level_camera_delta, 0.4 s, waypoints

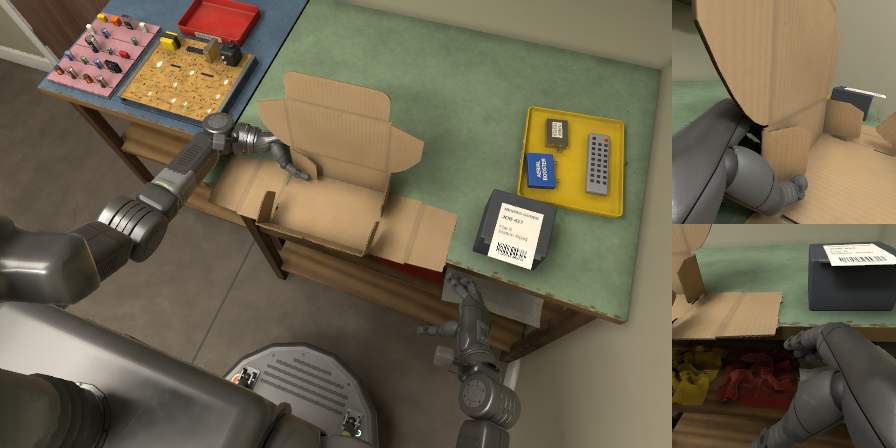R 136 866 231, -48 73 49, 56 -18 81, 96, tips 15 -12 123, 22 106 124, 4 106 126, -13 106 122, -28 104 102. L -110 820 527, 65 50 -58, -76 45 -46, 31, tips 20 -24 123, 21 -69 125, 4 -71 125, -13 -66 122, -25 -69 109. Base. Camera 1621, -7 90 43, 100 7 0

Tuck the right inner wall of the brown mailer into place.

R479491512499499499500t500500501i500500500m500500500l500500500 L499508497498499502507t495507501i500501500m500500500r500501500l499501500 B500500500
